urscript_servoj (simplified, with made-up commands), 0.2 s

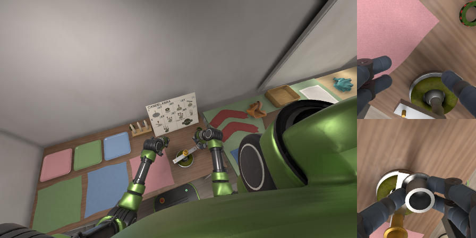R joints 20 -20 111 30 -69 125, 360 -277 195, -7 -2 -100, -87 -49 7, 20, tips 0 -18 145, 12 19 146, -12 19 147. L joints -33 -3 90 16 -50 154, 425 -32 167, 0 0 -100, 60 -80 0, 55, tips 0 37 145, 12 -36 146, -12 -35 146. Torso joints 841. Base. Head -20 58. Camera 97 -24 1073, 50 -18 -85, -34 -94 0
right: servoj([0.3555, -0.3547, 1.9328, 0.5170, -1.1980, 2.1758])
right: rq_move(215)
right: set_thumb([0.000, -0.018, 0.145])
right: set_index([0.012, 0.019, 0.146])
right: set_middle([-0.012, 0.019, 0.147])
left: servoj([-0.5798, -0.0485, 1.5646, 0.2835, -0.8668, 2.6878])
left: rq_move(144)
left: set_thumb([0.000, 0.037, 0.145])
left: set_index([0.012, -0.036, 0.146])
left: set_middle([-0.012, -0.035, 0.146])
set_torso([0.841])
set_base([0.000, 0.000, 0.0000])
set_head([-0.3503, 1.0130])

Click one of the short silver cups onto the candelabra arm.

right: servoj([0.2642, -0.3534, 1.9346, 0.4891, -1.1538, 2.2627])
right: rq_move(244)
right: set_thumb([0.000, 0.001, 0.137])
right: set_index([0.012, 0.003, 0.140])
right: set_middle([-0.012, 0.001, 0.140])
left: servoj([-0.5794, -0.0479, 1.5636, 0.2843, -0.8667, 2.6870])
left: rq_move(143)
set_base([0.000, 0.000, -0.0001])
set_head([-0.3523, 1.0135])
